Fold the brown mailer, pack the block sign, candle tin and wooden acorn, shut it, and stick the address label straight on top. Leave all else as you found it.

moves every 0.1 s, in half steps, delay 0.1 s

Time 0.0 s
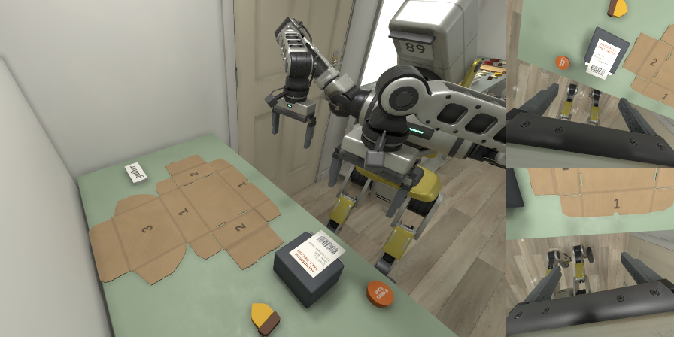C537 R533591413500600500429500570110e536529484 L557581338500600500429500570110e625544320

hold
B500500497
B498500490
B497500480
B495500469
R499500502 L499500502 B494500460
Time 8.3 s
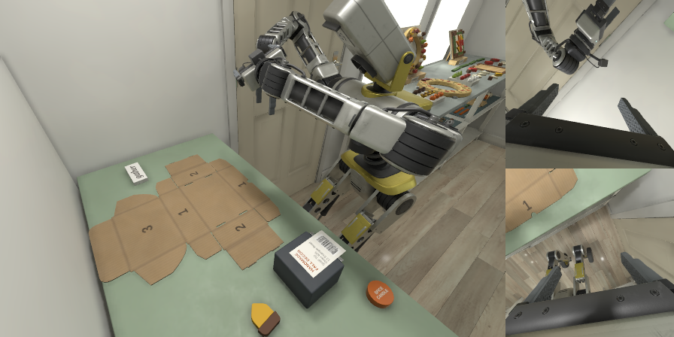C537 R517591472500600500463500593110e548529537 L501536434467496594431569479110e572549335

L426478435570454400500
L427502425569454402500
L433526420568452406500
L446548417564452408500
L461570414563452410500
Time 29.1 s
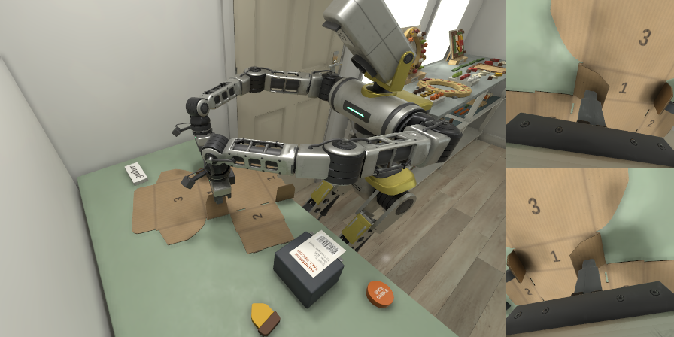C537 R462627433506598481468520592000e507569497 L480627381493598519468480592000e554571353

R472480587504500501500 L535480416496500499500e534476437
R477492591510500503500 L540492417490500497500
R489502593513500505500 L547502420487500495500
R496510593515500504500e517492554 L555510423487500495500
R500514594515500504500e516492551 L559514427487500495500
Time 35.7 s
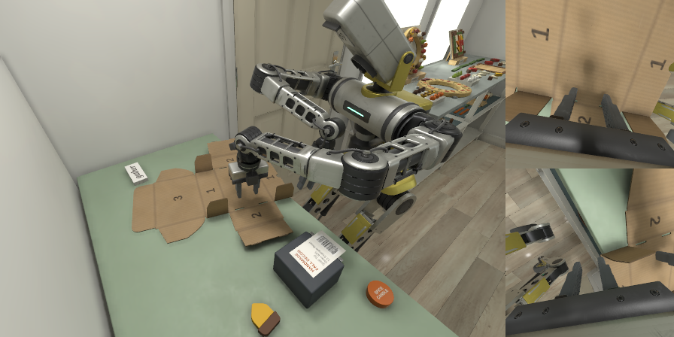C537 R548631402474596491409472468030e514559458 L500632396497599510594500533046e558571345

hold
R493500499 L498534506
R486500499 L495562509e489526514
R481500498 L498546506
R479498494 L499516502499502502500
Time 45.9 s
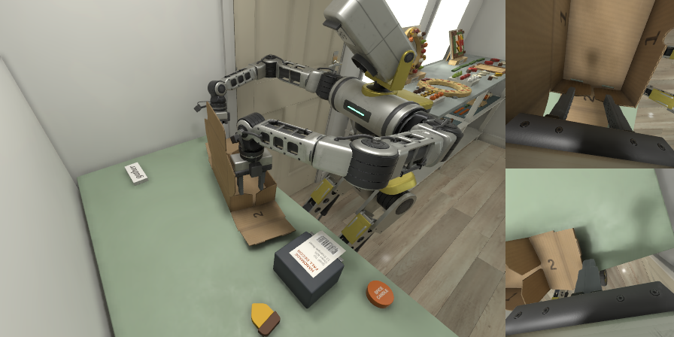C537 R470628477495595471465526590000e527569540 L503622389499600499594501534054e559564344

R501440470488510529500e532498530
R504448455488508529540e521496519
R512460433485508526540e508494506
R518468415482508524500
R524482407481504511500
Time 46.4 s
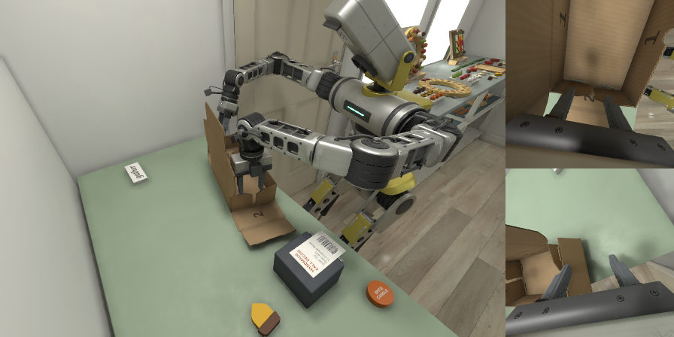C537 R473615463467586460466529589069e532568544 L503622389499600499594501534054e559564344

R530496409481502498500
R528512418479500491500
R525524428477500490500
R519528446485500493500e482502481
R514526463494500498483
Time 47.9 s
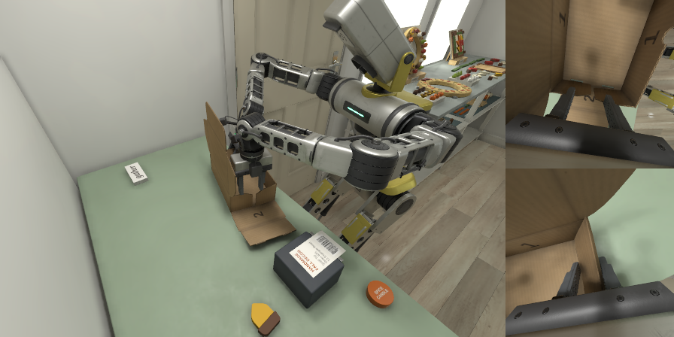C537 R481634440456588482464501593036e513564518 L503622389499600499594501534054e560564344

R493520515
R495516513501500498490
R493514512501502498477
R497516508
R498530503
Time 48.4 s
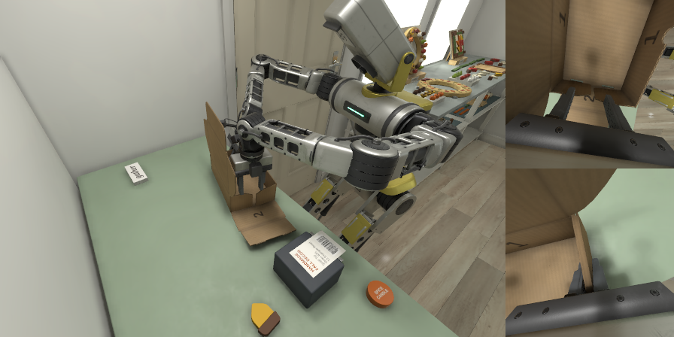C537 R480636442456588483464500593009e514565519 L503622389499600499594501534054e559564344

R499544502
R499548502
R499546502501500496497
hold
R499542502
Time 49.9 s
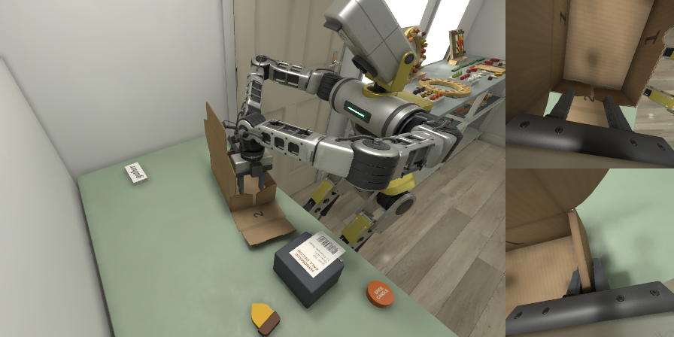C537 R481638442459589483463501593014e513566519 L504622389500600500592500539055e560564344

R494506501 L504460485504464498500e513478487
L504458478504462498493e517472485
R497510500499500504500 L507470468504462498500
R497510500 L512484459504462498491
L516494454504462498500
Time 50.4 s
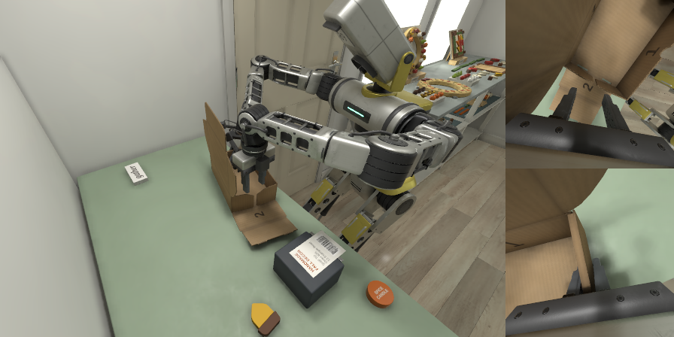C537 R480637442457589483464500593014e513566519 L506613382500600504573497569040e565559338

L514500453504462498492
L514504453502464497500
L514506453502464497491
L514508453504462498500
L514508453504462498492e532500472
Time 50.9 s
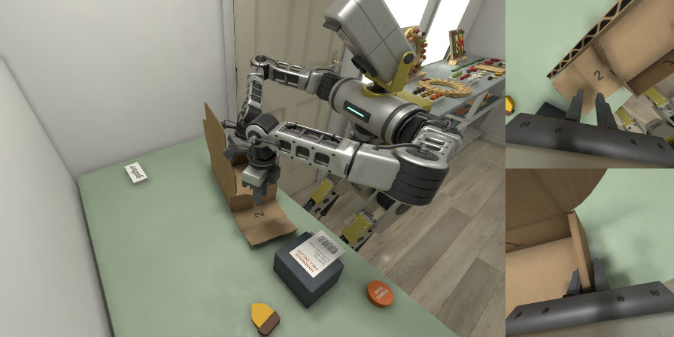C537 R480637442457589483464500593014e513566519 L511614368500600508543493590023e574561329

L513510451501464498500e528498477
L508512451501464498493
L503518454504462498500
R497510500499500502492 L497524455504462498494
L492528458504464498500
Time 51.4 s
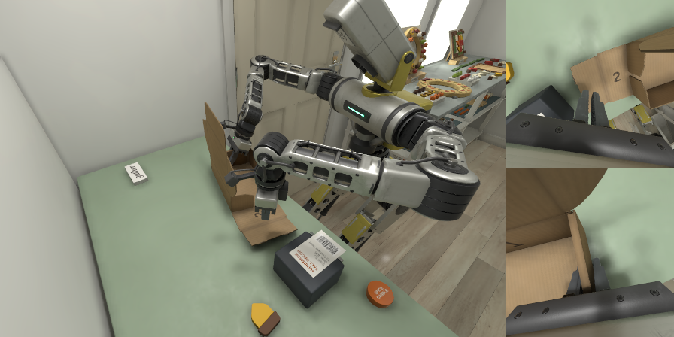C537 R480637442457588483463500593009e513566519 L512618355498599511509490599000e580562324

L490530461504464498500
L485532463503462500500
L484534465501462498500
L485534468501464498500e497508500
L487530472503470500500
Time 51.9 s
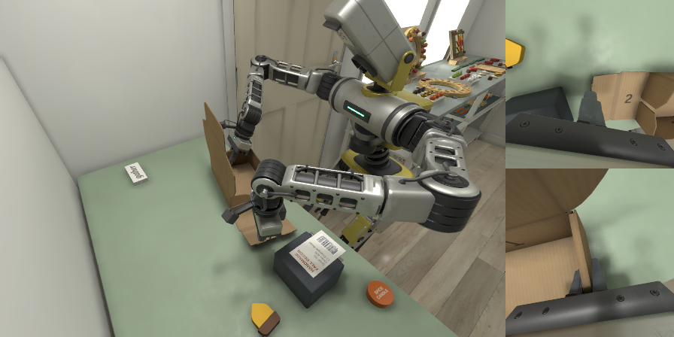C537 R480637442457589483463500593009e513566519 L509626345496599512473487596000e581566322

L490518480503480500500
L495510491501490498500
hold
hold
hold
L493536502508500503500
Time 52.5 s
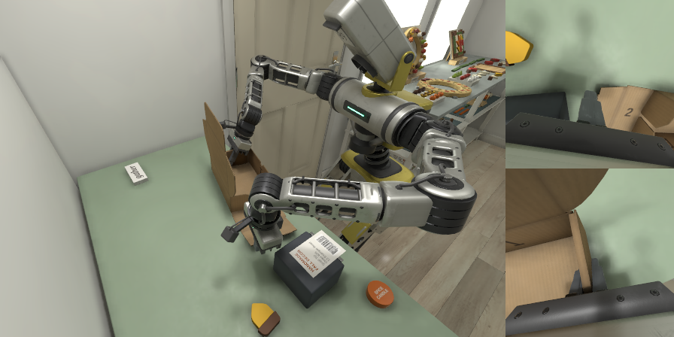C537 R480637442457589483463500593009e513566519 L508629343495599513464486592000e581568322

L488564503513500505500
L488546509513500505500
L488504519509498507500
L493474522503496512500
L496456525496494522500
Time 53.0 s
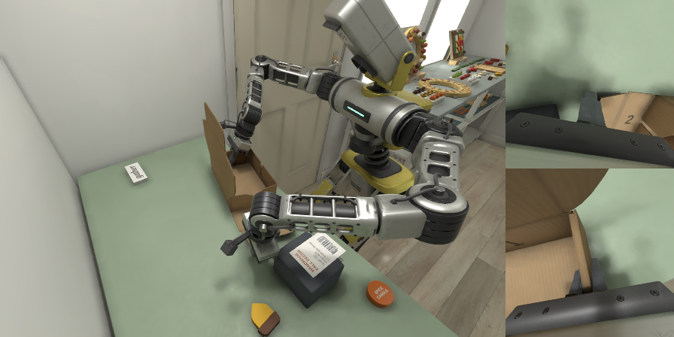C537 R480637442457589483463500593009e513566519 L505636346489597522464475590000e582573321

L501442528491492528500e542466479
R497510500499502502500 L507436533489492530530e546462480
L514440544489492530500
L516450558491492528540
L511460577492492529540
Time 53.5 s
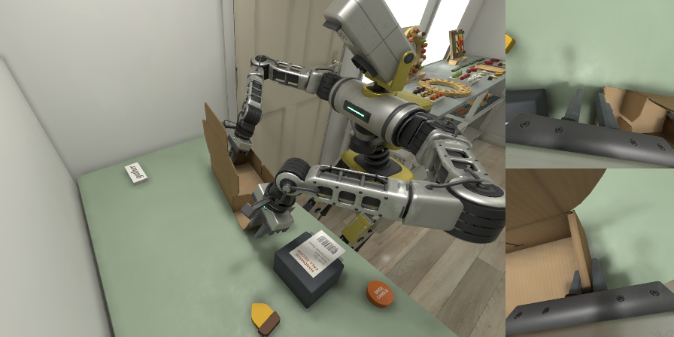C537 R480637442457589482462500593009e513566519 L507620355462592511464474590043e593564317

L500470594498494529500
L487482599507496521500
L473494593514498511500e449496526
L469512582519500508500e454508523
L472524572522502507500e464524517
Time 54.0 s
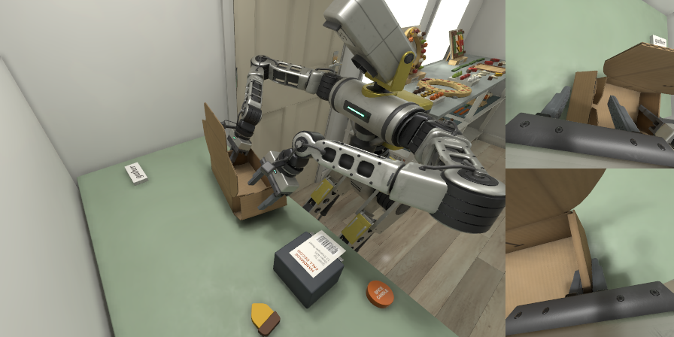C537 R480637442457589483463500593009e513566519 L504614379444582512466464587070e584563321

L478528554518502506500e471528515
L483526538508500503483e472520516
L488524526492500497500e465500526
R497510500 L492532527480502490500
L493534522473502486500
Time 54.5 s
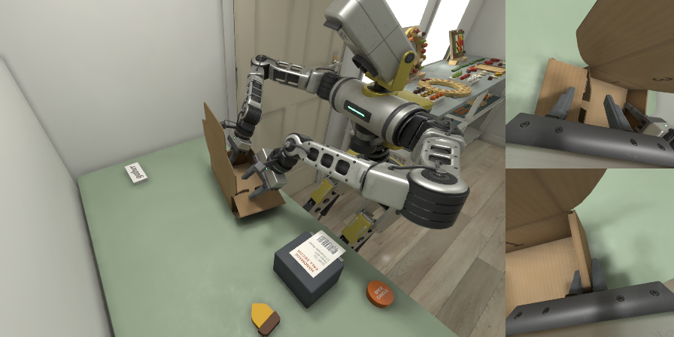C537 R480637442457589483463500593009e513566519 L500620390443581515466460585054e574565328

L495536506468500485500
L498534499465500486500
L500534497465500486497
L502534491473500489500
L504532485481500492486
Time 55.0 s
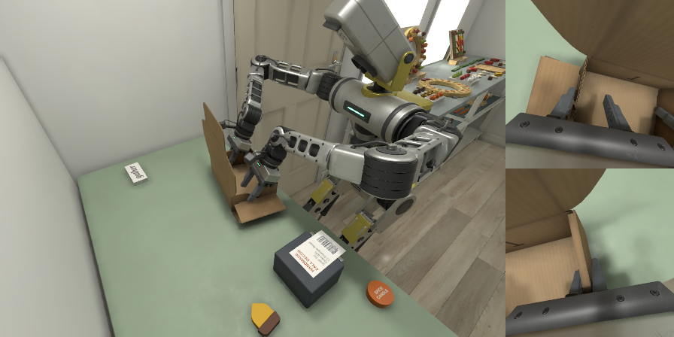C537 R480637442457589483463500593009e513566519 L499630392454588489464493593051e562563340

L505530484
L504526485497500498486e500502500
L508524486e504502495
L509520492501500498478
L508522493
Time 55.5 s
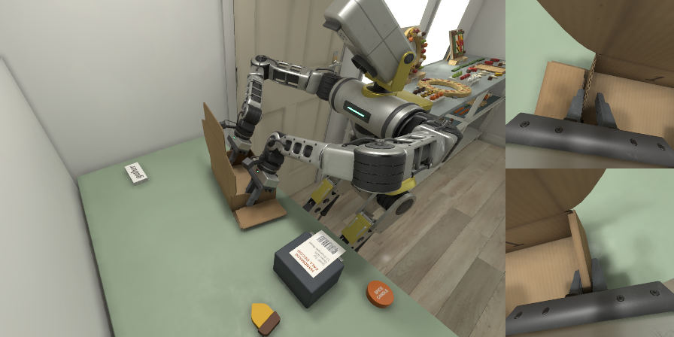C537 R480637442457589483463500593009e513566519 L500634388456588482463501593010e563563340

L506528502
L506542502
L506558502
L506560502
L506560502500502497510
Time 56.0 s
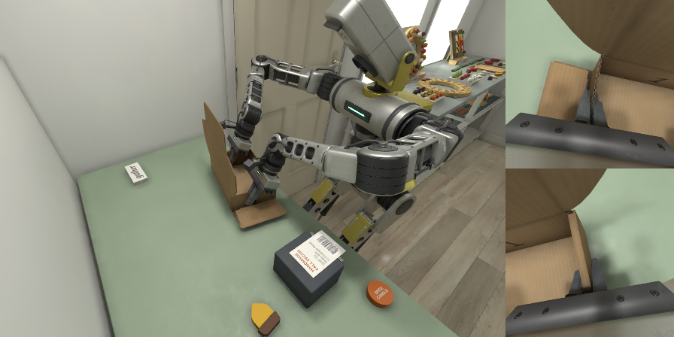C537 R480637442457589483463500593009e513566519 L500634387455588482462500593003e563564340

L506560502501504496504
L506546502501502498495
hold
hold
hold
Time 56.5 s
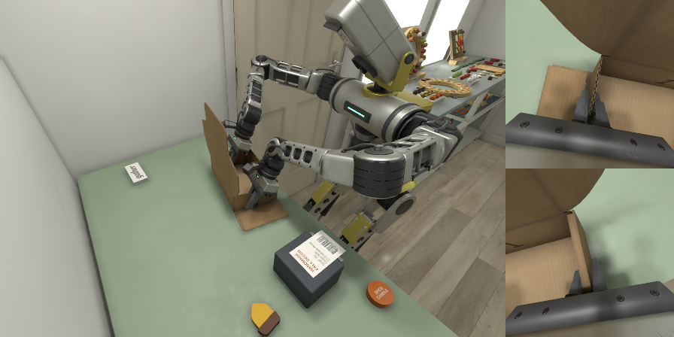C537 R480637442457589483463500593009e513566519 L500637386456588481463501593008e562566340

L509534507503502500507
hold
R496508502500504503520 L512530501501500498515
R496502502 L512514501
R495494504 L509496492
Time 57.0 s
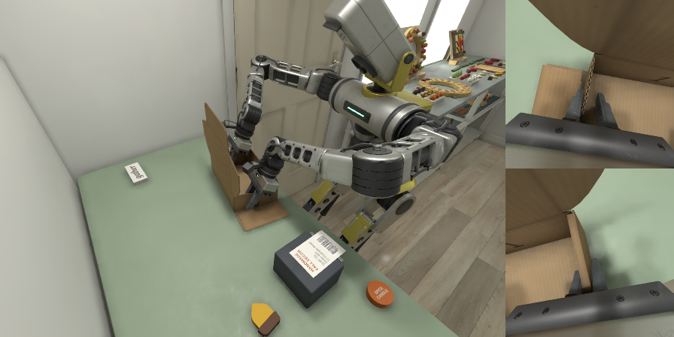C537 R480637442457589483463500593029e513566519 L500637389456588483464500593028e562566341

R496492502 L506490492
L500490497
L498496499
hold
R498500499
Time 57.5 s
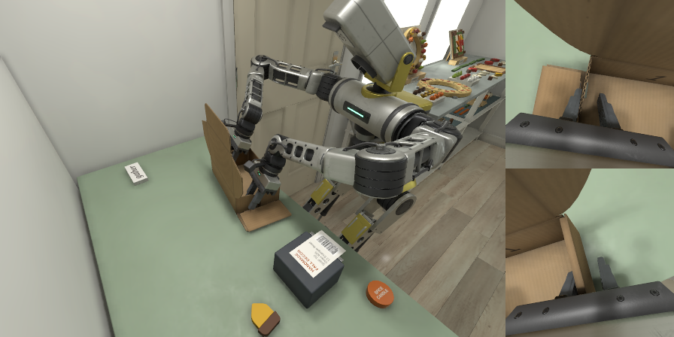C537 R480636442456588483464500593030e514566520 L501636387456588483463500593030e563565340

hold
hold
hold
L500504500
hold
hold
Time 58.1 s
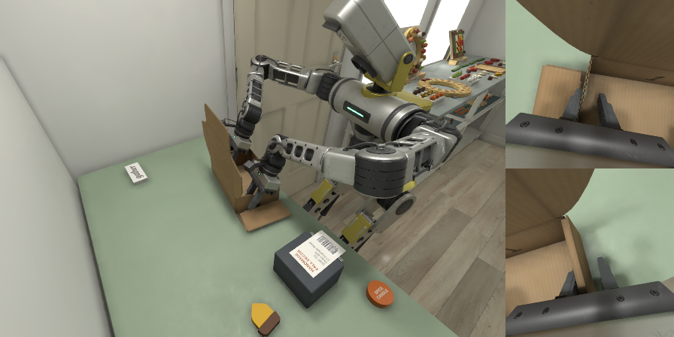C537 R480636442456588483464500593029e514565520 L501636387456588483463500593030e563565340

hold
L503482500
L506458502e507472498
L509438505e511462496
L511428506e514462495
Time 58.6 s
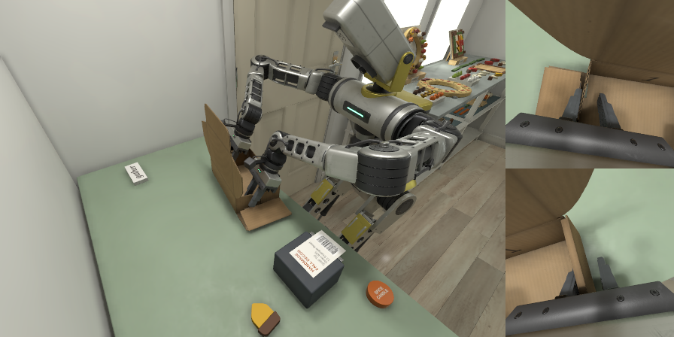C537 R480636442456588483464500593029e514565519 L502629388456588483463500593030e564560339

L510424503e517456498
L511424499500500500497e519460495
L520440478502500497500e532474475
R500500500500500500470 L530462452508498493484e547488456
L533482435512496491500
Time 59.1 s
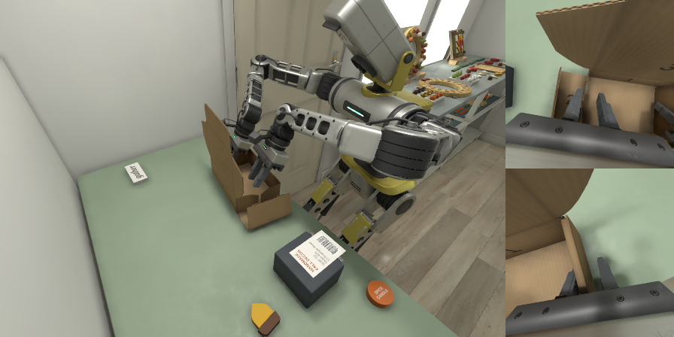C537 R480636442456588483464500593029e514565519 L506611385457589484463499593015e572551333

L534500430516496489487
L534518430517496488500
R500502500 L532530433515496487500
R500512500 L528540441515496487500
R500520500 L524542450514496488500
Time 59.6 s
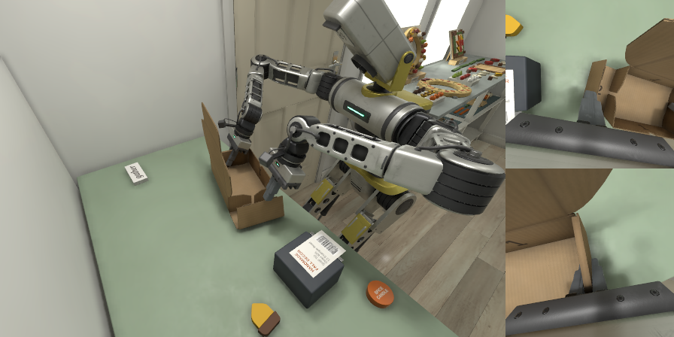C537 R480636442456588483464500593009e513565519 L516614366468595496459490591000e589559320

R500524500 L515530468509498492500
L503516487
hold
hold
L498500499
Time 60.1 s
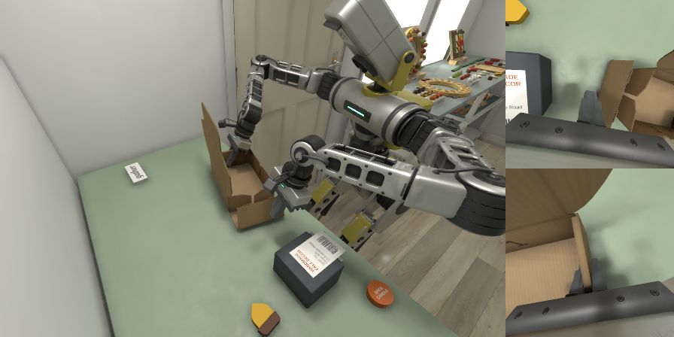C537 R480636442455588483464500593009e513566519 L519619360472596501457486589000e592562317

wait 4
L494500501
hold
hold
hold
L479524507504506495500e480502510
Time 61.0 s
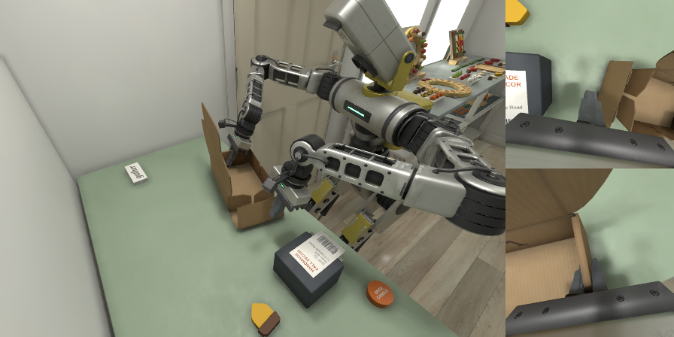C537 R480636442455588483464500593009e513566519 L518619360472596501457486589000e592562318

Re498502499 L460546512507510491500
L453554514507512488500
L458554515507514488500
L472564513509510489500
L487568510510504490500
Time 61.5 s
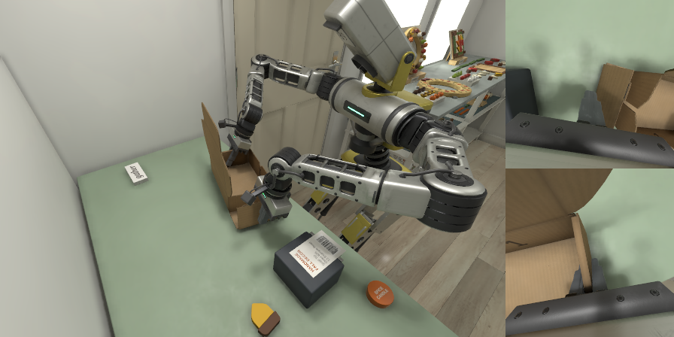C537 R480636442455588483464500593009e513565519 L509631364482598510465484592000e580568323

R502524501 L494546511
L493514515
L493488515504500501500
L491474518512500504500
L490468523513500510500
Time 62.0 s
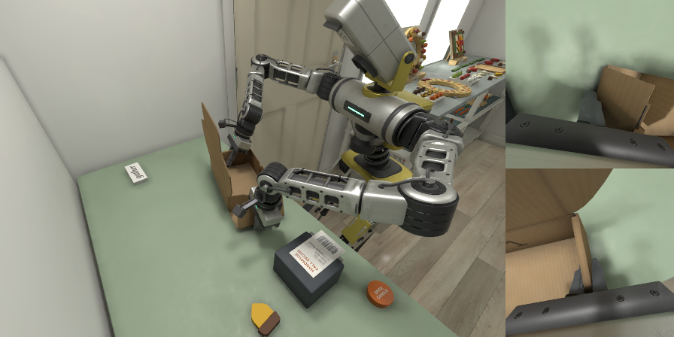C537 R480636442455588484464499593009e513565519 L508637366485598515465480592000e578571324

L489466527510500513500
L486474535507498513500e504488498
L485482539503496512500e498484503
L483488548500498513500
L483486545497498513500
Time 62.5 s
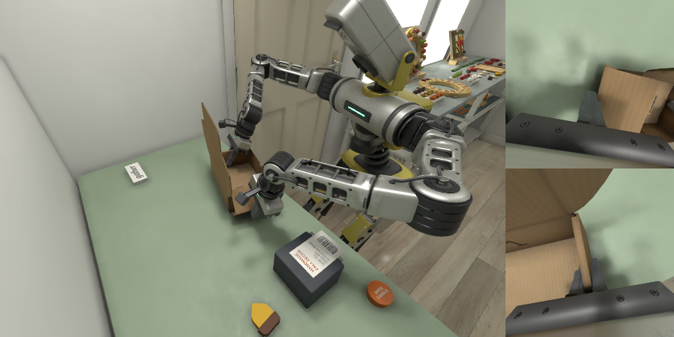C537 R480636442455588483464499593009e513565519 L505629373473594520466471590000e579568324

R502524501 L482488542496496512500
L484492540496496512500
L489500530497496510500
L495502513499498512500
L508498471504496518500
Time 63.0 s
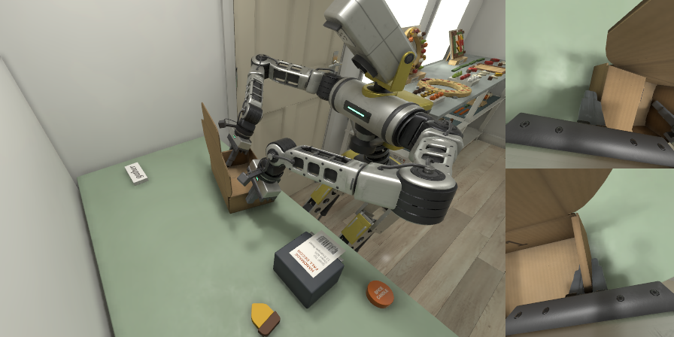C537 R480636442455588483464500593009e513565519 L502627383462591515466471589000e576567326

L522490433510492526500
L524474430518490529500e605510440
L518460451522492527510
L501458493525496520500
L486466527527500511540
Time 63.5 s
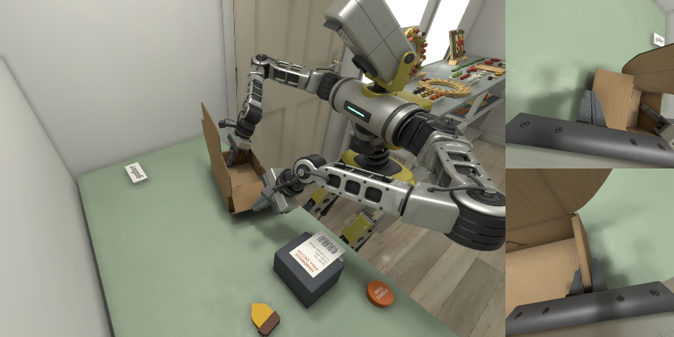C537 R480636442455588483464499593009e513565519 L507620370440577524469451582010e597570314

L486482527518500506540
L493494509506500502531
hold
hold
hold
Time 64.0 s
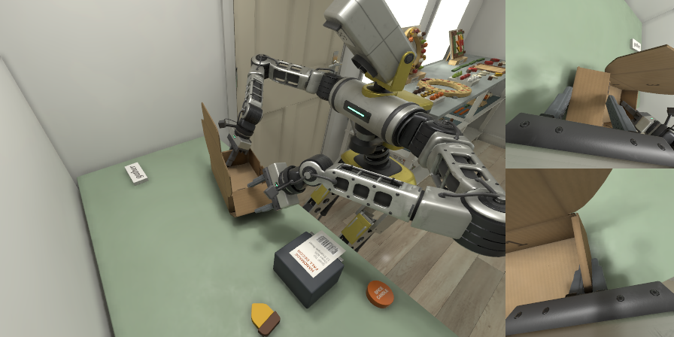C537 R480636442455588483464500593009e513565519 L505616374437571532472441576070e597571314

hold
hold
L507516498512498504500
L515528497525498510500
L510532500530500511500
L497530510528500509500
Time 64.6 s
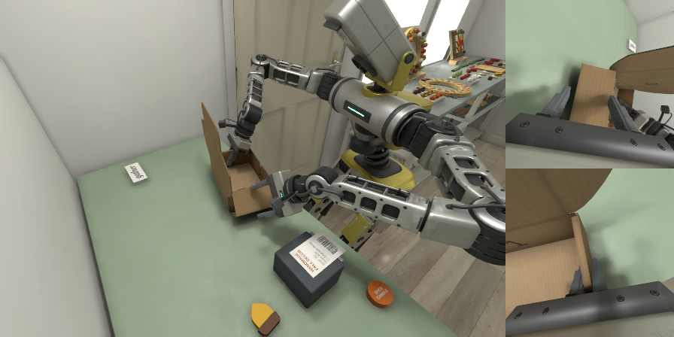C537 R480636442455588483464499593009e513565519 L507620374433562542475429566070e603576312

L484528523518500506500
L480522532504500501500
L479502534492500497500
L481486531482500494500e453478514
L483482528475500490500
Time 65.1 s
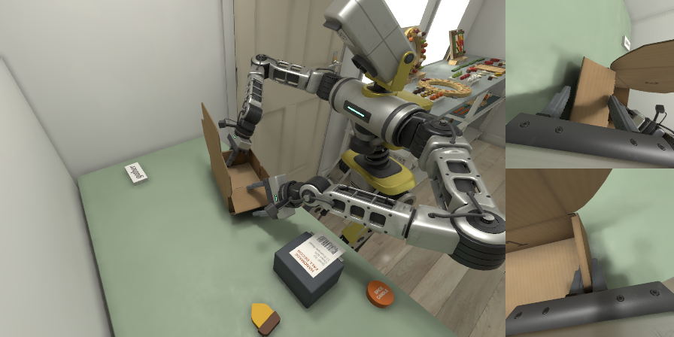C537 R480636442455588483464499593009e513565519 L503623382433561542476428565070e595578315

L483486528471500488500
L483490528473500489500
L485492529475500490500
L488496521478500493500
L491500515481500492483
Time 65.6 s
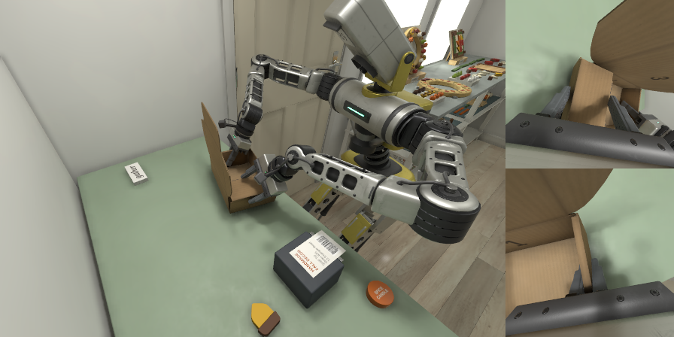C537 R480636442455588483464500593009e514565519 L499620389440576525469449580070e581570322

L492510514477500490500
L493520515473500489500
L494528511469500488500
L495534506467500487500
L498538503465500486500e455484548
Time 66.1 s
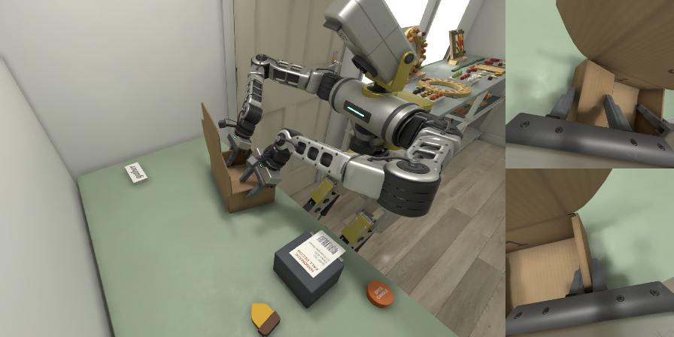C537 R480636442455588483464500593009e513565519 L498624392448585503465476591054e569565333

L498540499465500486497e458486551
L502540491473500489500e470496538
L503536487482500491484
L505532484491500495500
L504532488497500498490
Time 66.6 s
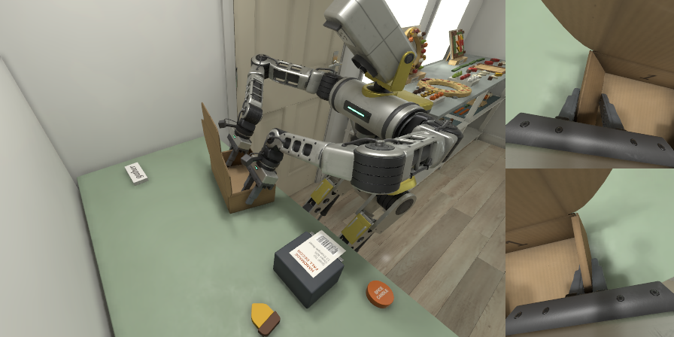C537 R480636442455588483464500593009e513565519 L499633390456588483464500593037e562565341

L504520485501500498485
L504514485501500498490
L501514488498500499490
L501518493498500499490
L499532494501500498491
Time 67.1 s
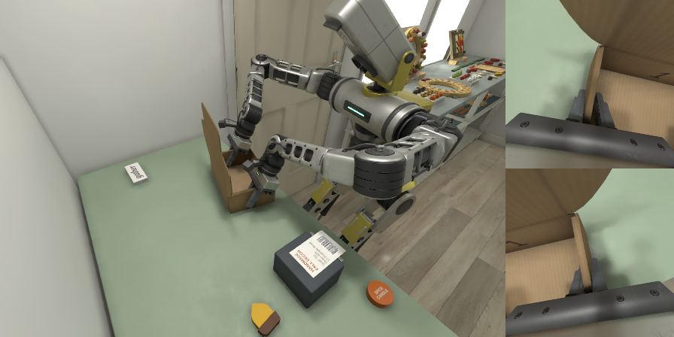C537 R480636442455588483464500593009e513565519 L500636388455588483464500593016e562566340

L499546494501500498492
L500548497501500498493
hold
L497544500
hold
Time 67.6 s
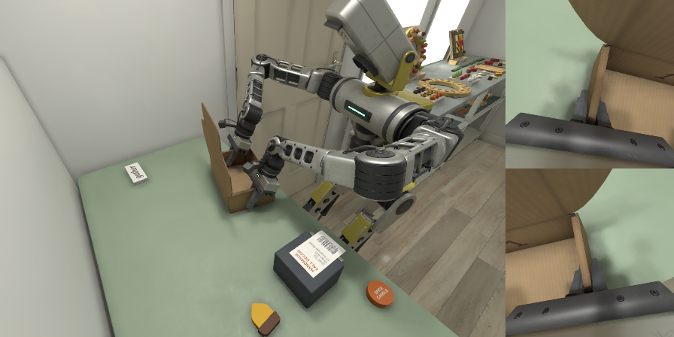C537 R480636442455588483464500593009e513565519 L500637387457588483463500593010e562567340

hold
L497540500499502502507
hold
L494538501500502503510
L496536499499502504504
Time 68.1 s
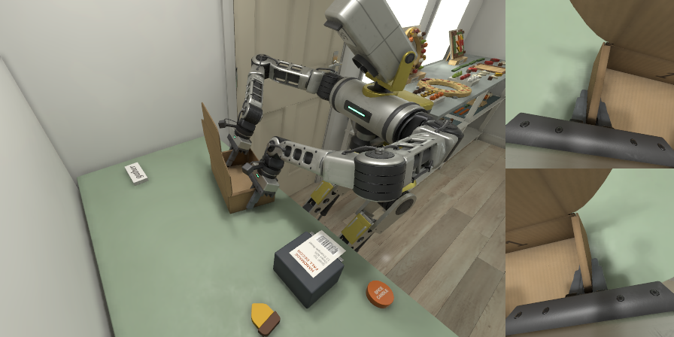C537 R480636442455588483464500593009e513565519 L500637387458589484464499593021e562567340

hold
hold
R502522501500500497521 L495532496495500504515
R502514501 L495514496
R497498500 L495496496
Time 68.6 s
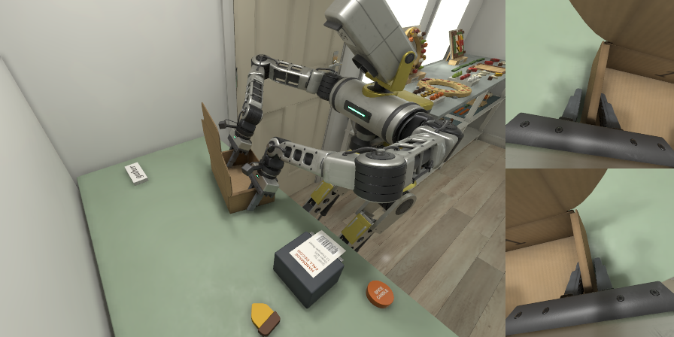C537 R480637442456588483464500593030e513565519 L501637388458590485465499594030e563567339

R497492500 L495492496e499486504
L494494498e499486504
R498498499 Le499496502
L498500499
hold
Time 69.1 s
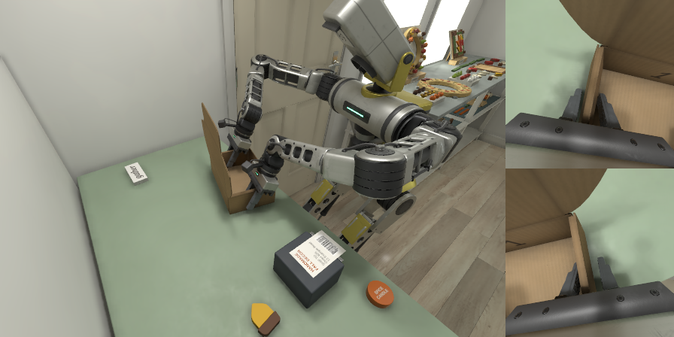C537 R480636442456588483464500593030e514565520 L500636387456588483465500593030e563565340

hold
hold
hold
R500500500500500500477 L500502500500500500470
hold
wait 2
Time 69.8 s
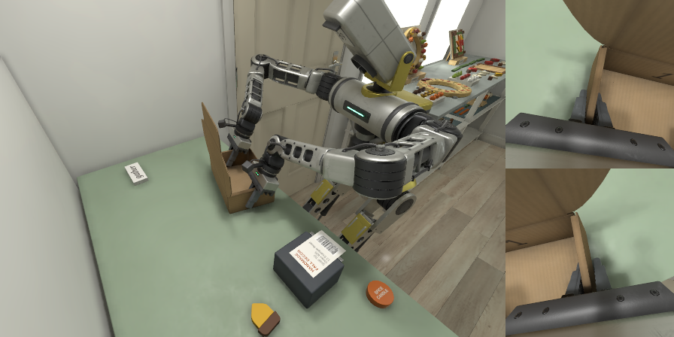C537 R480636442456588483464500593009e514565520 L500636387456588483465500594009e563565339

hold
hold
hold
hold
hold
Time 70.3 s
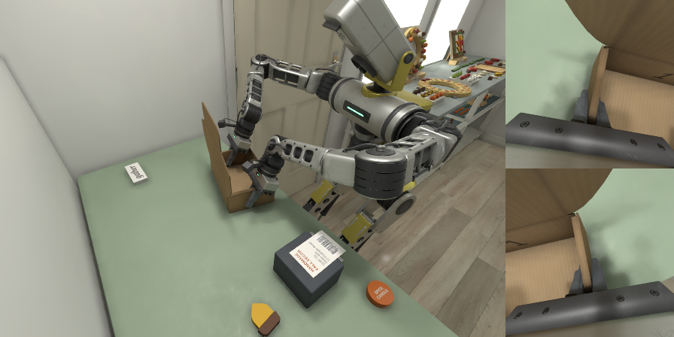C537 R480636442456588483465500594009e514565520 L500636387456588483465500594009e563565339

hold
hold
L499512502
L499524502
L500536500
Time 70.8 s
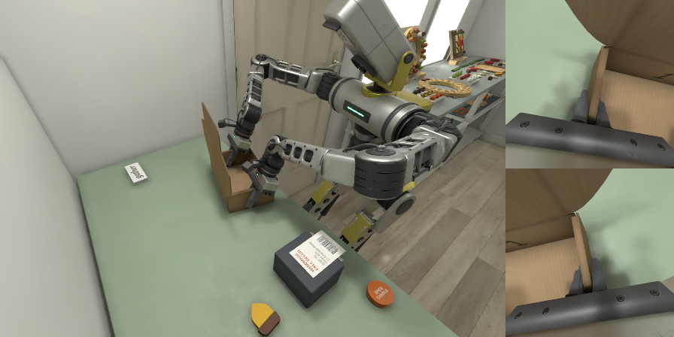C537 R480636443456588484465500594009e514565519 L500636387456588483465500594009e563566339

R500502497 L500546500
L500546500
L500546500501498498504
hold
hold
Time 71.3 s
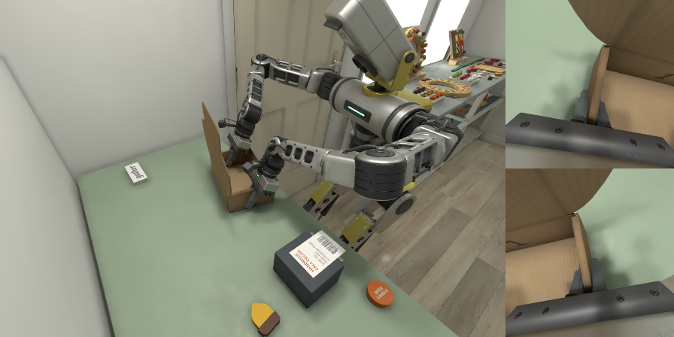C537 R480636443456588484465500594009e514565519 L500637387456588483464500593010e562567340

hold
L498538499499500502507
hold
L498536499
hold
hold
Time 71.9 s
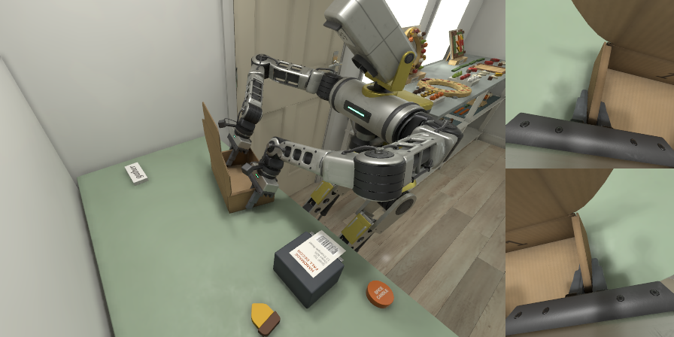C537 R480636443456588484465500594009e514565519 L500637387457589484464500593010e562567340

hold
L498536499498500503510
L498536499498500503505
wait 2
R500500497500498500521 L498530496496500505515
L498512496
